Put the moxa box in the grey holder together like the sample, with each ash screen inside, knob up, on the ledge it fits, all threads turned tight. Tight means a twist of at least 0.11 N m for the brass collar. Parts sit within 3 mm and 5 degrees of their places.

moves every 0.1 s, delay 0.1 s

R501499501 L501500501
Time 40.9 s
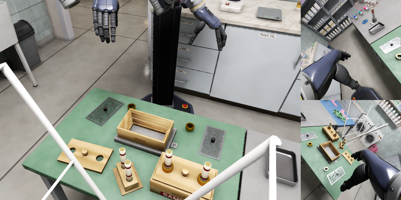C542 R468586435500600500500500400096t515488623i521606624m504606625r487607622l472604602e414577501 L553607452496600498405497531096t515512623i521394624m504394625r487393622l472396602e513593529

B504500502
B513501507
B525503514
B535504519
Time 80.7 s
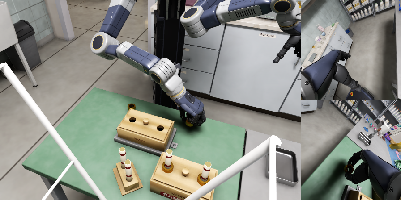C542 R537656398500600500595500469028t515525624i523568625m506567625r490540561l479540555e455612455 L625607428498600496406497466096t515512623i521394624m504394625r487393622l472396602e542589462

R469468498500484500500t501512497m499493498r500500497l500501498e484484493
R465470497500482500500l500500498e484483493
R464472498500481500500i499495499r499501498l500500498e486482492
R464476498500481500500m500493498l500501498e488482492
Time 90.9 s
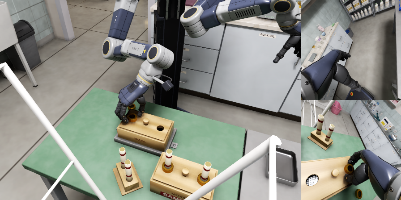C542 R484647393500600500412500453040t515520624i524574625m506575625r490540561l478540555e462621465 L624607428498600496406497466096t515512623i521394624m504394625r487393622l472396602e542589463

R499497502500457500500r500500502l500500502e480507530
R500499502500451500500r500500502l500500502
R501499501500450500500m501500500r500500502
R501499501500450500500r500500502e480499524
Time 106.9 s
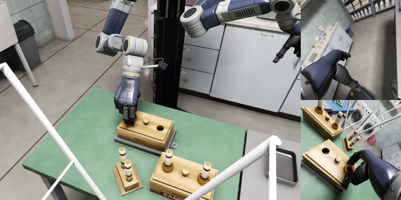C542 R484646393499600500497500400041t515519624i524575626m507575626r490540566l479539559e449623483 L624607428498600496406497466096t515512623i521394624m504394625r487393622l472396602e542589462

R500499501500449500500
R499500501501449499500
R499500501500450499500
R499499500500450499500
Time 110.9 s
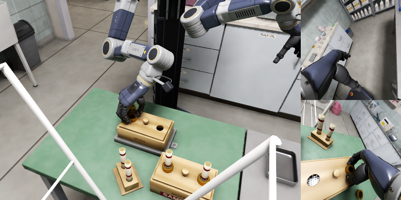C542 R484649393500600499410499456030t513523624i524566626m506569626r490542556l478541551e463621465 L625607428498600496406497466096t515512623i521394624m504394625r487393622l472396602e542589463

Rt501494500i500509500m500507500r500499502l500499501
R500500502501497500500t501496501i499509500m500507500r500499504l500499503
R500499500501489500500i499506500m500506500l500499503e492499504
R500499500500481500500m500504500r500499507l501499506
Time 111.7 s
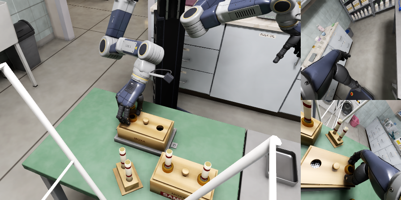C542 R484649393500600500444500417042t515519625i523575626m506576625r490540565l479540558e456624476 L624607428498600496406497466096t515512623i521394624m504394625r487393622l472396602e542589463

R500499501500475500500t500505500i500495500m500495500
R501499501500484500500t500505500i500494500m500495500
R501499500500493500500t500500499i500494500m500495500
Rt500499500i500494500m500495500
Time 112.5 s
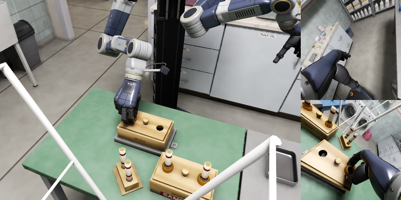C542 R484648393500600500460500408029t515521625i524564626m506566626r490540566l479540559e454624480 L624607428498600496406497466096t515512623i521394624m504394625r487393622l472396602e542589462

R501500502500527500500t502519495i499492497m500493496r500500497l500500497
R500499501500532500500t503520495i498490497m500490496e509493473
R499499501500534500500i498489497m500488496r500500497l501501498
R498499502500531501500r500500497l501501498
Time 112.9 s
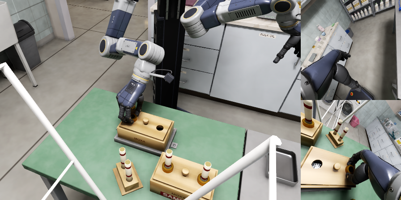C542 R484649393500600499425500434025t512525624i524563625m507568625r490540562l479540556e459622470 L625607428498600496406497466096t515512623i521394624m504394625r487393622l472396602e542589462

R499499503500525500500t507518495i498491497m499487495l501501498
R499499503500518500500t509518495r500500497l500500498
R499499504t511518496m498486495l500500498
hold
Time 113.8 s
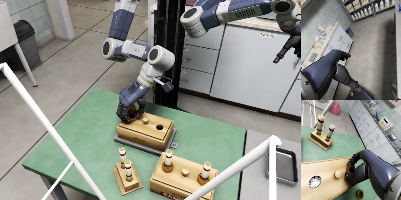C542 R484648392499600499411499455023t517527624i523561625m508568625r491540558l478541552e463621465 L625607428498600496406497466096t515512623i521394624m504394625r487393622l472396602e542589463

Rt500497500i500503500m500503500
Rt499496500i500503500m500503500
Rt499493500i500509500m500506500r500500502l500500501
Rt498494500i499510500m499504500l501499504
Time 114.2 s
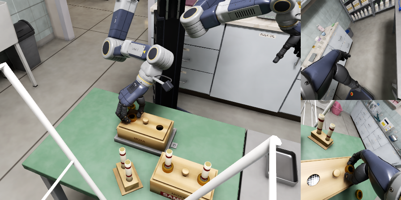C542 R484648393499600499411499454033t516522624i524567625m508573626r491540559l478540553e462621465 L624607428498600496406497466096t515512623i521394624m504394625r487393622l472396602e542589463

Rt499497500i499511500r499501504
Ri500505500r500500504l500499504
R500496501i500501500r500501503
R500488502499499500500i500498500r500500502l500500502
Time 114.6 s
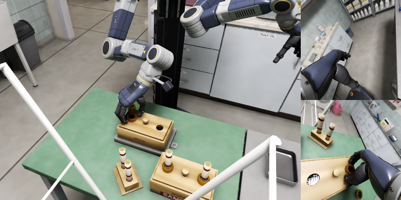C542 R484648393499600500411499454042t516519624i524576625m507575626r490540563l478539558e462621465 L624607428498600496406497466096t515512623i521394624m504394625r487393622l472396602e542589463

R500485507497498500500t499498500i500501500m500502499r500500502
R499489516492497500500i500501500e494508519
R497495525489496501500m500501500r500500502
R496500532487495501500t500499500
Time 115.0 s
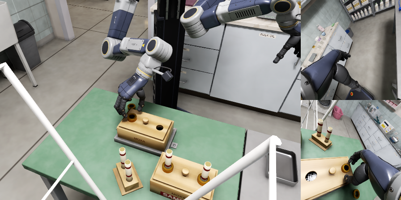C542 R483644397500600492413495451044t515518624i524577625m507577625r490540565l479539559e461622469 L624607428498600496406497466096t515512623i521394624m504394625r487393622l472396602e542589463

R497501533488494500500
R499501528494495500500
R499502522499496501500
R499504519502496501500
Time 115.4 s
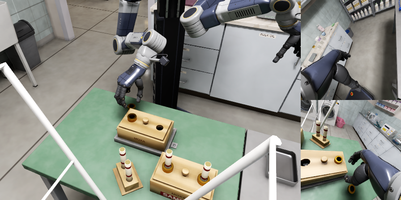C542 R482644410501598479418489444045t515517624i524577625m507577625r490540566l479539559e473632500 L624607429498600496406497466096t515512623i521394624m504394625r487393622l472396602e542589462

R499503518502497500500
R497505522506496501500
R496510528512495502500
R497516526513495501500
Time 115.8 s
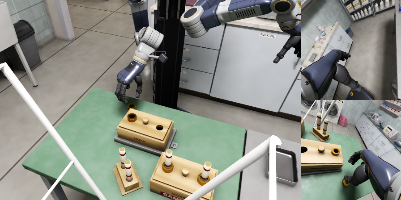C542 R481647420500599490422494438045t515517624i524577625m507577625r490540566l479539559e494630514 L625607428498600496406497466096t515512623i521394624m504394625r487393622l472396602e542589462

R498522519511496500500
R499523512507498500500
R499520505
R500512502
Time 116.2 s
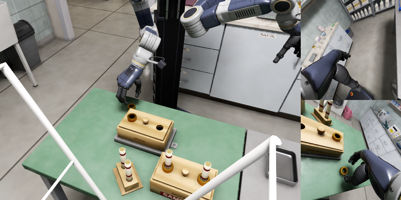C542 R480656426501600501424501435045t515517624i524577625m507577625r490540566l479539559e499628519 L624607428498600496406497466096t515512623i521394624m504394625r487393622l472396602e542589462

hold
R500500501
hold
hold
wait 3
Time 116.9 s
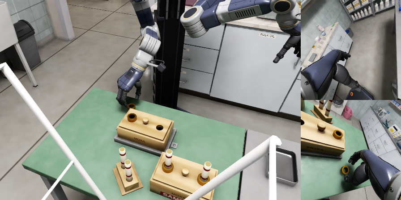C542 R480658426500600500424501435045t515517624i524577625m507577625r490540566l479539559e499627519 L625607428498600496406497466096t515512623i521394624m504394625r487393622l472396602e542589462

hold
R499505500
R500510500
R500513501499500501500
R500512501499500501500t500504500i500496500m500496500
R500511501t500505500m500495500
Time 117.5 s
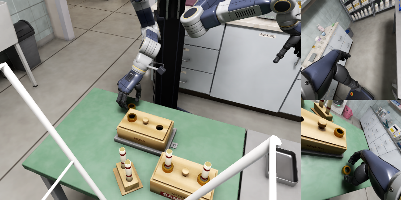C542 R480662425500600500424500435045t515517624i524577625m507577625r490540566l479539559e501627521 L624607428498600496406497466096t515512623i521394624m504394625r487393622l472396602e542589462

R500509501i500495500m500495500
Rt500504500i500496500m500495500
Rt500503500i500496500m500495500
Rt500503500i500496500m500495500
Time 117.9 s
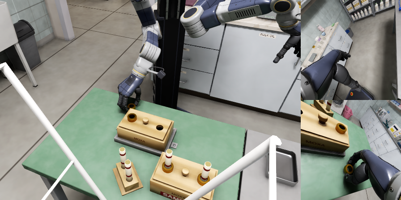C542 R480665425500600500424500435033t515522624i524571625m507570625r490540566l479539559e501626521 L625607428498600496406497466096t515512623i521394624m504394625r487393622l472396602e542589462

Rt500504500i500496500m500495500
Rt500499500i500496500m500497500
Rt500502500i500499500m500498499
Rt500507498i500498499m499497498r500500499l500500499
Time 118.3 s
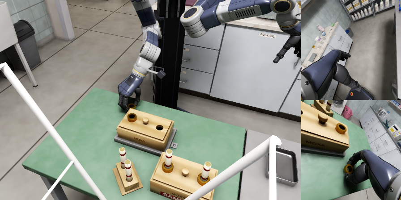C542 R480665425500600500424500435030t515522625i524567625m507566626r490540566l479539559e501626521 L624607428498600496406497466096t515512623i521394624m504394625r487393622l472396602e542589462

Rt501513497i499497499m499495498r500500497l500500497
Rt501514497i499496499l501500497
Ri499494499m500494498r500500497
R500498501m500493498r500500497l501501498
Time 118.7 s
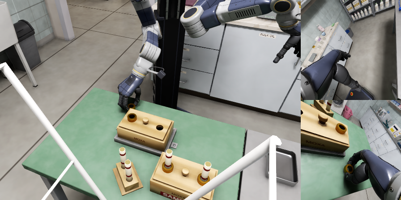C542 R480665425500600500424500435027t515525624i523568625m506566625r490540564l479539557e501626521 L625607428498600496406497466096t515512623i521394624m504394625r487393622l472396602e542589462

R500491501l500500498
R500481501r500500497l500500498
R501471500500498500500r500500497l500500498e492504491
R503465498500495500500e486507486
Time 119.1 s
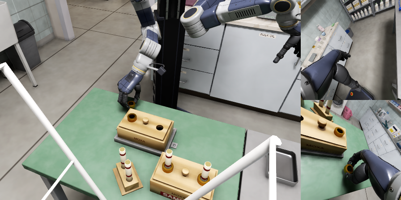C542 R480658425500600500425499434027t515525624i524567625m506566625r491540560l479540554e499627520 L625607428498600496406497466096t515512623i521394624m504394625r487393622l472396602e542589462

R504468494500490500500r500501497l500501498e482508484
R506477492500485500500
R507485490500482500500
R508491490500482500500r499501499l500501499
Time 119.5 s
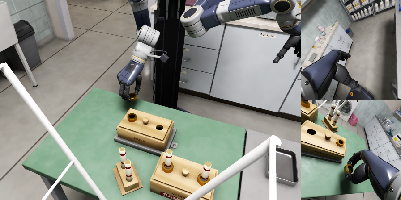C542 R482648422499600500437499423027t515525624i524567625m506566625r491541557l479541552e494629515 L624607428498600496406497466096t515512623i521394624m504394625r487393622l472396602e542589462

R507493490500482500500
R507494490500482500500
R508494489500482499500t500512497r500501499
R508494489500482499500
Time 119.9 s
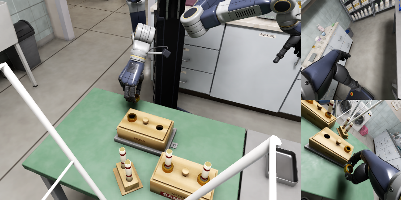C542 R486645417500600500463500407027t515525624i524567625m506566625r490542557l478541551e486631509 L625607428498600496406497466096t515512623i521394624m504394625r487393622l472396602e542589462

R507494490500482500500
R507494490500482500500
R508494490499482500500
R508495490499482500500
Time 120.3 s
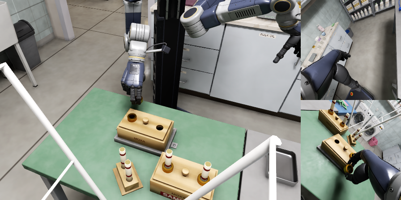C542 R489643412499600500487500401027t515525624i524567625m506566625r490542556l478541551e479632504 L624607428498600496406497466096t515512623i521394624m504394625r487393622l472396602e542589462

R508495490500482499500
R507495490500482499500e472496481
R507495490500482500500
R507496490500482500500
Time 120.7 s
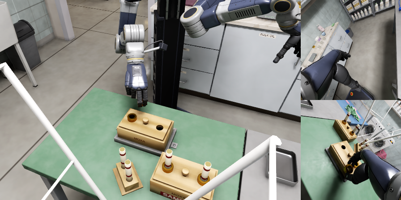C542 R492641407499600500518500402027t515525624i524567625m506566625r490542556l478541551e466630494 L624607428498600496406497466096t515512623i521394624m504394625r487393622l472396602e542589462

R508496490500482500500
R508496490499483499500
R508497490499482499500
R509498490500482500500
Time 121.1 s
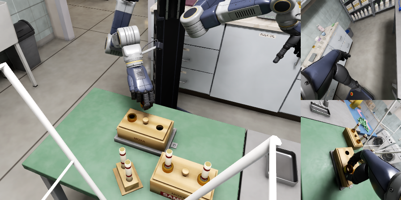C542 R496640402500600500544500410027t515525624i524567625m506566625r490542556l478541551e457627486 L624607428498600496406497466096t515512623i521394624m504394625r487393622l472396602e542589462

R508497489500482500500
R507497490500482500500
R508498490500482500500
R508499490500482500500
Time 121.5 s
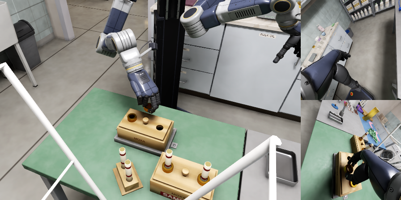C542 R499639397499600500567501426027t515525624i524567625m506566625r490542556l478541551e451622477 L624607428498600496406497466096t515512623i521394624m504394625r487393622l472396602e542589463

R508499490499482499500e488486479
R508499490499482499500
R508499490500482500500
R508498490500483500500
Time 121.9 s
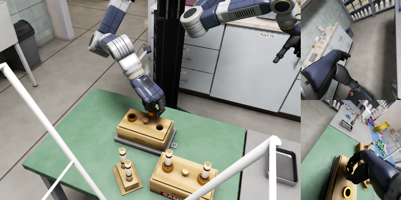C542 R503639392500600500585500447027t515525624i524567625m506566625r490542556l478541551e447616467 L624607428498600496406497466096t515512623i521394624m504394625r487393622l472396602e542589462

R508499490500483500500
R508499490500482500500
R508499490500482500500
R508501490499483500500
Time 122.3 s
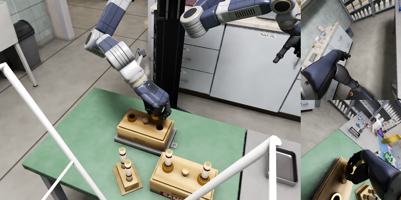C542 R506639388499600500595501468027t515525624i524567625m506566625r490542556l478541551e447611460 L624607428498600496406497466096t515512623i521394624m504394625r487393622l472396602e542589462

R507507492499485500500
R506512493500487500500
R503515497500492500500
R501514500
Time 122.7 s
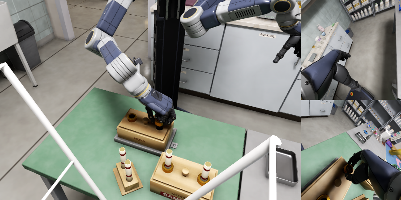C542 R508644383500600500599500490027t515525624i524567625m506566625r490542556l478541551e451606451 L624607428498600496406497466096t515512623i521394624m504394625r487393622l472396602e542589463

R500509501
R500502501
hold
hold
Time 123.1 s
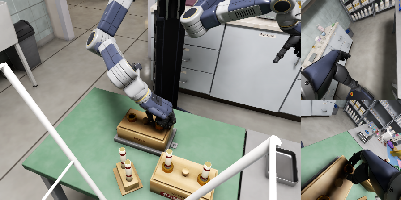C542 R508647383500600500600500490027t515525624i524568625m506566626r490542556l478541551e452607452 L624607428498600496406497466096t515512623i521394624m504394625r487393622l472396602e542589462

R500498501501500498500t500517496i499490497m500491497r500501500
R500498501502500497500t500518495m500490496
R500500501501500498500t501519495i499489497m500489496
R501502501500501499500
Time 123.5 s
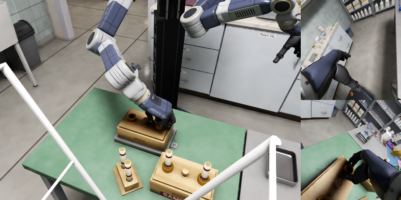C542 R508646383502600501599498490026t514525624i524567625m506566625r490543556l478541551e452607452 L624607428498600496406497466096t515512623i521394624m504394625r487393622l472396602e542589462

R501502501499504501500
R501500502499508503500
R501500502499513502500e496504508
R500500501500518501500
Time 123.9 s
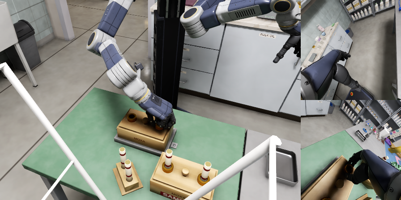C542 R509647383500600500598500478026t513525624i524566625m507566625r490543556l478541551e451609455 L624607428498600496406497466096t515512623i521394624m504394625r487393622l472396602e542589463

R500501501500530501500t504520495
R500501502500542501500
R500500502500547500500
R500501502500548500500
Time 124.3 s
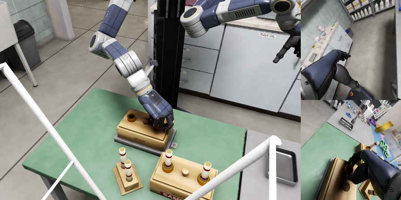C542 R508647383500600500577500436026t514525624i524566625m507566625r490543556l478541551e451614462 L624607428498600496406497466096t515512623i521394624m504394625r487393622l472396602e542589463

R501501502500548500500
R501500502500548501500
R501500502500548501500e521506496
R501501501500548501500
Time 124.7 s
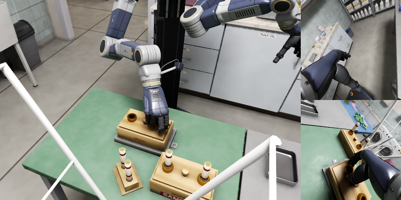C542 R508647384500600500516500401026t514525624i524566625m507566625r490543556l478541551e459622469 L624607428498600496406497466096t515512623i521394624m504394625r487393622l472396602e542589463

R501500501500548501500
R501500501500548500500
R501500501500548500500e527487470
R501500501500547501500t503516496i498492498m500493497
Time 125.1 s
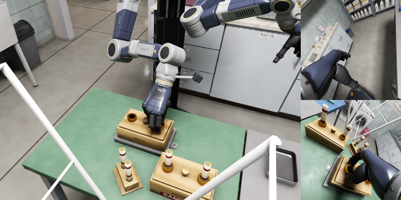C542 R508647384501600500440500420026t514525624i524566625m507565625r490543556l478541551e471619459 L624607428498600496406497466096t515512623i521394624m504394625r487393622l472396602e542589463

R501500501501536501500t501505499i499497499m500498499
R502500501501523501500t500499500i500501500m500501500
R501500502501512500500t500498500i501502500m500502500
R501500502500504500500t501497500i500503500m500503500
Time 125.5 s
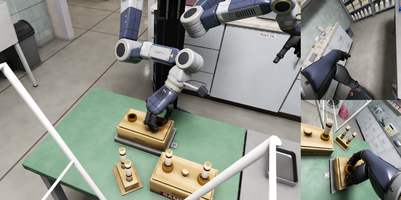C542 R508647383500600500414500449030t513523624i524568625m507568626r490543556l478541551e479615453 L625607428498600496406497466096t515512623i521394624m504394625r487393622l472396602e542589463

Rt501496500i500504500m500504500
R500500501500499500500t501495500i500506500m500508500r500499502l500499501
R500499501500492500500t501497500i500505500m500506500r500498506l500498505
R500498502500483500500r500499504l500499504
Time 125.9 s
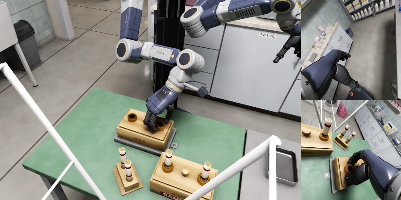C542 R509647383500600500415500448039t514519624i524573625m507573625r490542557l478541552e479616453 L625607428498600496406497466096t515512623i521394624m504394625r487393622l472396602e542589463

R499499502500469500500r500499503l500499503
R499499501500457500500r500500502l500500502e471511522
R500499501500452500500
R500499501500451500500r500500502
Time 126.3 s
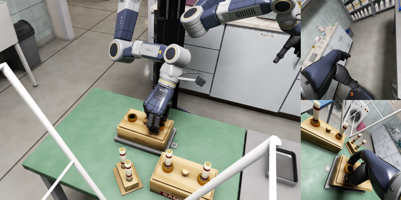C542 R508647384500600501460501408042t515518624i524575625m507575625r490541562l478540556e468621463 L624607428498600496406497466096t515512623i521394624m504394625r487393622l472396602e542589463

R500500501500451500500r500500502l501500502e476505521
R500499501500451499500
R501499501500451499500r500500502
R500499501499450499500l500500501
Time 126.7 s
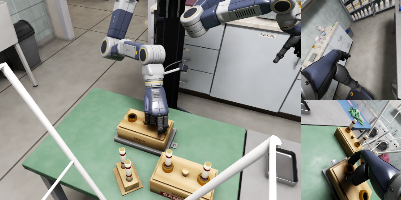C542 R509647384499600501532501405042t515518624i524575625m507575625r490541564l479540558e458621469 L624607428498600496406497466096t515512623i521394624m504394625r487393622l472396602e542589462

R500499501500450499500e476482485
R500499500500451499500r500499501l500499501
R499499500500451499500
R500499501500453499500t500504500i500496500m500495500
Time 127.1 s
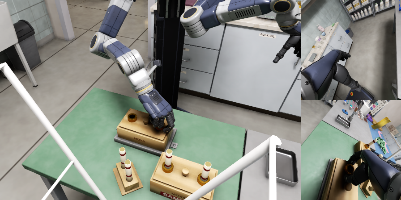C542 R508648384499600500588501452042t515518624i524575625m507575625r490540566l479539559e450613461 L624607428498600496406497466096t515512623i521394624m504394625r487393622l472396602e542589463

R501498501500463499500t500505500
R501498501500476499500i500496500m500495500
R501498501500489500500t500504500i500496500m500495500
R501498501500497500500t500504500i500496500m500494500
